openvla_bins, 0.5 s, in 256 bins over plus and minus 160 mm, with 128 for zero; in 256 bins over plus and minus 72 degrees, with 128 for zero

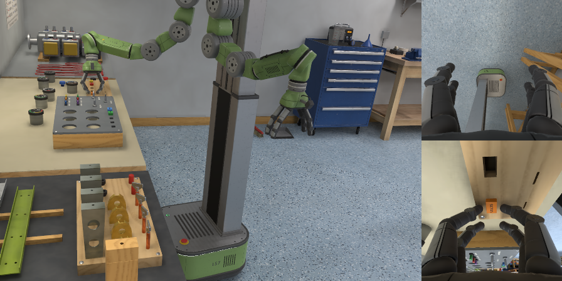R -590 -247 2068, 2 100 5, 95 -3 30, 29, tips 18 -23 147, 18 23 146, -18 22 147, -18 -22 147. L 271 -30 1424, -9 92 37, -92 7 -39, 126, tips 18 74 147, 18 -74 147, -18 -74 147, -18 74 147. Base. Camera 647, 9 -92 -37

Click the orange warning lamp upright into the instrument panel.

128 130 128 128 128 128 40 128 132 128 128 125 128 128 124 128 128 132 128 128 128 128 128 128 128 255 128 128 128 128 128 128 128 128 128 128 128 128 128 128 128
